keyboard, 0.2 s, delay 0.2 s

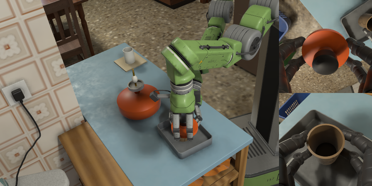R 48 838 808, -37 62 -70, -89 -1 46, 47, tips 19 -31 146, 18 32 146, -18 33 147, -18 -32 146. L 43 654 628, 0 100 0, 16 0 99, 65, tips 19 41 146, 18 -41 147, -18 -41 146, -18 41 147. Base. Camera 900, -9 62 78, 99 14 0

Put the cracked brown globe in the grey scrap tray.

R> x15 L> x15 index 1 0 0 ring 1 0 0
